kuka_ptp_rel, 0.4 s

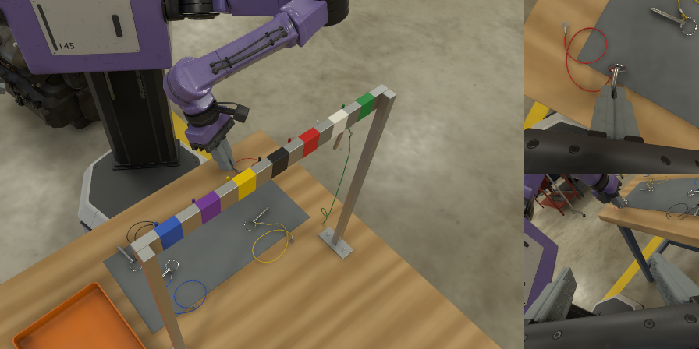R joints 140 92 46 131 133 69 -68, 361 -154 176, -4 92 -39, 95 -9 -29, 94. L joints 123 66 55 137 41 109 86, 406 279 33, 23 31 -92, 80 -60 0, 4. Torso joints 615. Camera 1018 254 817, -59 10 -80, 11 99 4

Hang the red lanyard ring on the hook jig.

R: PTP_REL {A1 -0.04, A2 -0.26, A3 -0.06, A4 -0.11, A5 0.19, A6 -0.16, A7 -0.07}
L: PTP_REL {A1 12.43, A2 -2.57, A3 3.29, A4 -2.86, A5 3.72, A6 8.60, A7 -13.62}
L: GRIP(0.0)
